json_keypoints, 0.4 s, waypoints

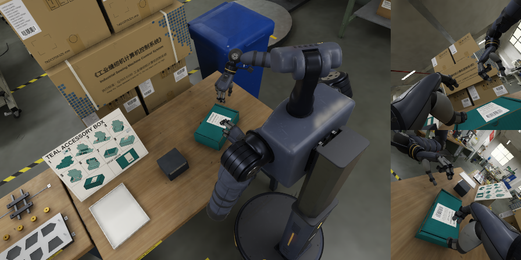R 544 -102 971, 0 4 -100, -21 98 4, 41, tips 15 19 124, 23 75 126, 6 75 125, -10 40 66, -21 39 59. L 394 22 959, 90 -1 -44, -44 -19 -88, 62, tips 15 -8 125, 24 -85 126, 6 -85 125, -10 -40 66, -21 -39 60. Base. Camera -263 525 2047, 55 -28 -79, -60 -79 -14
{"right": {"points": [543.8, -107.5, 1090.7, 550.4, -132.3, 969.5, 537.5, -72.6, 972.0], "thumb": [14.9, 18.8, 124.2], "index": [23.4, 75.1, 125.5], "middle": [6.2, 74.8, 125.1], "ring": [-10.1, 40.3, 66.0], "little": [-21.2, 39.1, 59.4]}, "left": {"points": [286.3, 23.4, 1012.1, 376.0, 14.6, 922.9, 411.8, 30.0, 994.9], "thumb": [15.0, -8.4, 124.6], "index": [24.1, -85.4, 125.7], "middle": [5.9, -85.1, 125.2], "ring": [-9.8, -40.5, 66.5], "little": [-21.4, -38.8, 59.9]}, "base": [0.0, 0.0, 0.000]}

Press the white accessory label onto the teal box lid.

{"right": {"points": [537.7, -146.3, 1095.1, 543.9, -171.6, 974.0, 530.9, -111.4, 976.4], "thumb": [14.9, 18.6, 124.3], "index": [23.3, 75.2, 125.5], "middle": [6.2, 74.8, 125.0], "ring": [-10.1, 40.5, 65.3], "little": [-20.8, 39.0, 59.4]}, "left": {"points": [285.9, 23.4, 1012.0, 375.5, 14.6, 922.8, 411.3, 30.1, 994.9], "thumb": [15.1, -8.3, 124.6], "index": [24.1, -85.6, 125.7], "middle": [5.8, -85.2, 125.1], "ring": [-9.8, -40.6, 65.9], "little": [-21.2, -38.7, 59.9]}, "base": [0.1, 0.0, 0.000]}
